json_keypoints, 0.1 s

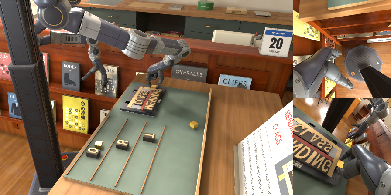R 476 -27 43, -3 0 -100, -92 40 3, 14, tips 15 27 124, 15 66 126, 7 45 63, -10 42 56, -22 42 51. L 164 127 -10, -52 -22 -82, -84 -3 54, 96, tips 15 12 123, 21 -106 124, 4 -106 125, -13 -107 122, -28 -104 102. Base. Camera 263 -1154 645, 13 85 -51, 99 -14 3
{"right": {"points": [480.1, -27.7, 162.8, 491.9, -34.1, 42.3, 460.6, -20.3, 43.4], "thumb": [15.5, 26.6, 123.8], "index": [15.0, 66.4, 125.5], "middle": [6.8, 45.2, 63.0], "ring": [-9.7, 42.3, 55.9], "little": [-21.9, 41.7, 50.6]}, "left": {"points": [226.2, 153.4, 89.3, 114.9, 124.7, 21.9, 212.4, 128.7, -40.9], "thumb": [15.1, 12.0, 123.1], "index": [21.1, -105.7, 124.2], "middle": [4.0, -106.2, 125.3], "ring": [-12.5, -106.9, 121.5], "little": [-28.1, -104.4, 102.2]}, "base": [0.0, 0.0, 0.000]}

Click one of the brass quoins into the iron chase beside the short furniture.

{"right": {"points": [480.2, -27.4, 166.1, 494.6, -34.9, 45.6, 458.3, -18.9, 46.8], "thumb": [15.5, 22.5, 123.9], "index": [15.0, 70.4, 125.5], "middle": [6.8, 44.2, 67.0], "ring": [-9.7, 41.3, 59.9], "little": [-21.9, 40.7, 53.6]}, "left": {"points": [226.2, 153.4, 89.3, 115.0, 124.7, 21.7, 212.5, 128.7, -41.0]}}
